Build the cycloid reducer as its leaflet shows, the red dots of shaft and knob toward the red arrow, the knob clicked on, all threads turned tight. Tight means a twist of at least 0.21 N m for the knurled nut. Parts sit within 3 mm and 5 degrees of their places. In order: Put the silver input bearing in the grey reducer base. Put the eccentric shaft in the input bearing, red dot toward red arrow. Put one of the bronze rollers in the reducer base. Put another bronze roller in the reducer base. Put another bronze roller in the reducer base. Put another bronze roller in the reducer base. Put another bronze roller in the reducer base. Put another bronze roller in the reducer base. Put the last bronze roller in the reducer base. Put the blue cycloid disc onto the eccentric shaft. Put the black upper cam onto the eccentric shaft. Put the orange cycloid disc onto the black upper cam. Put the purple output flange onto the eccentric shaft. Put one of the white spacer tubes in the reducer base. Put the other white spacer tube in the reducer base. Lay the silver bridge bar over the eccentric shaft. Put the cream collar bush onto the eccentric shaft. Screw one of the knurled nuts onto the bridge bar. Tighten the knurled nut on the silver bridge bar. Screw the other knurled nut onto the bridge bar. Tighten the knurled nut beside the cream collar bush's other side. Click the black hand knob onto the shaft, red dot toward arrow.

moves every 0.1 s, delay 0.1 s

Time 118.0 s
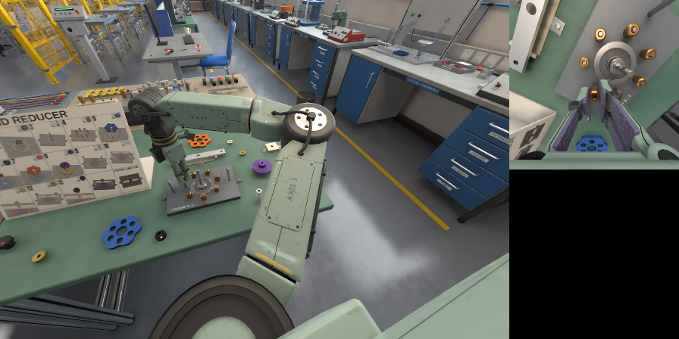C546 R437610346500600500574500433016e524552322

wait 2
R500502500
R500505500
R500506500
R500505500
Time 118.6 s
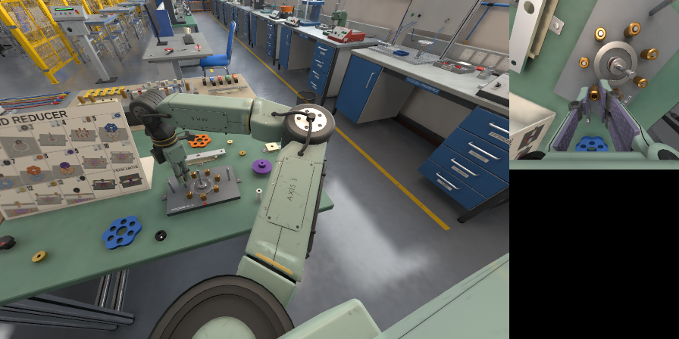C546 R437611346500600500574500433016e524552322

hold
R500501500
hold
hold
R500506500
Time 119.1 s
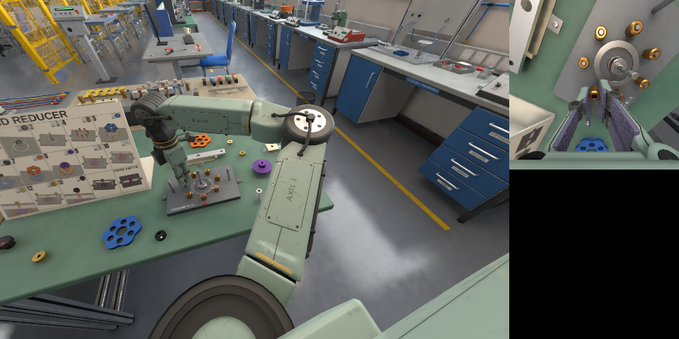C546 R437612346500600500574500433015e524553322

R500513500
R500514500
R500511500500501500511
R500506500
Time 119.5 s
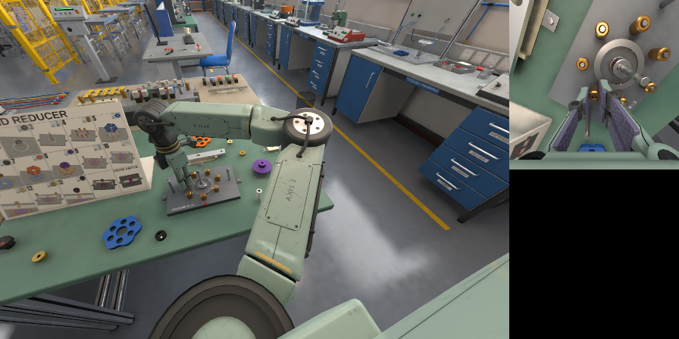C546 R437617346500600500574500433016e524555322

hold
hold
hold
hold
R500490500
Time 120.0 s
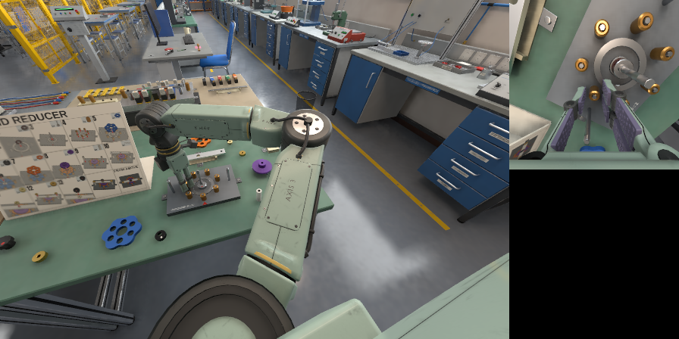C546 R437618346500600500574500433027e524555323

R500478500
R500464500
R499456499500499500540e498483495
R495455495500498500540
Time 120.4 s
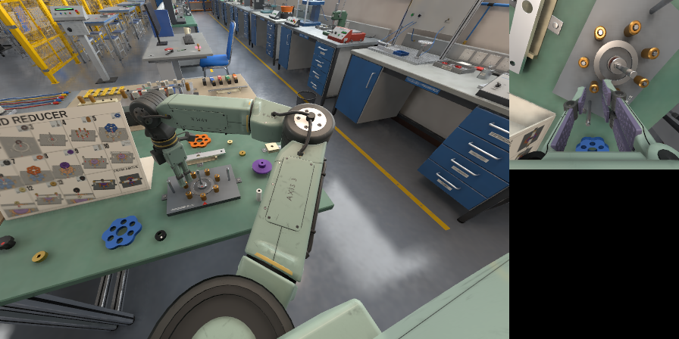C546 R437609346500600500574500433027e524551321

R488461488500497500540
R477480478500492500540
R468500468500485500540
R465512465500480500540
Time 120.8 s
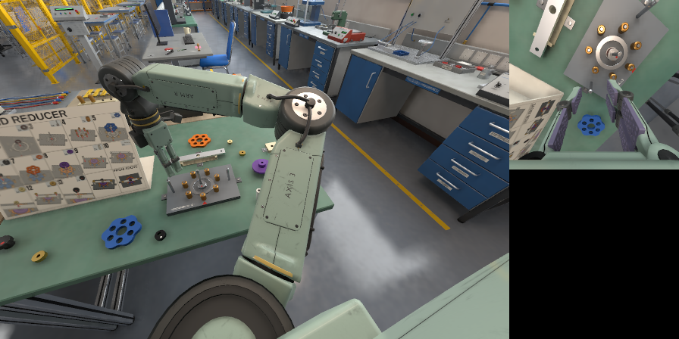C546 R431593341500600500578501438046e519544321

R465514466500477500540
R464515465499474500540
R466517466499474500532e466512510
R467522467500477500500e466514509
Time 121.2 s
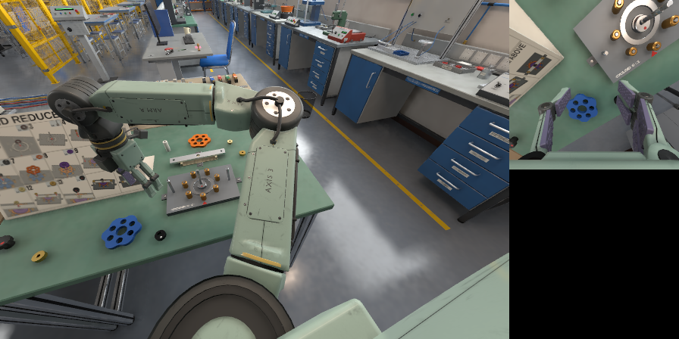C546 R415599325500600500595500468082e505546325

R470526470500481501500e467515507
R476530476500485501500e475517506
R483532484500491500500
R491525492500497500500
